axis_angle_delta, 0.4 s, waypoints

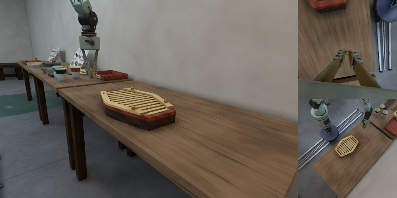R 741 354 121, 1 1 -100, -93 36 -1, 15. Camera 273 -741 307, 64 71 -29, 75 -66 4

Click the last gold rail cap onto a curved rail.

position: -3.1 -14.3 0.1; rotation: -0.85 0.52 0.01 1.1; gripper: 0.0
